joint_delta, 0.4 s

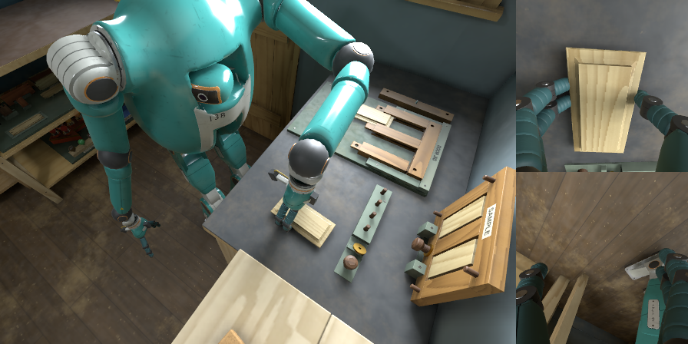R joints -9 7 41 29 -105 30 -72, -34 -403 358, 23 4 -97, -78 61 -16, 126, tips 0 -75 146, 12 74 147, -12 74 147. L joints 89 20 -72 80 79 -88 -7, 452 -58 867, 0 0 -100, -9 100 0, 72, tips 0 46 145, 12 -43 146, -12 -43 146. Torso joints 470. Base. Camera 577 -313 1461, -40 39 -83, 71 70 -1

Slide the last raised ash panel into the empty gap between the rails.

R498498498507497500505500 L522570520598539468533486t500467493i500527495m500527495
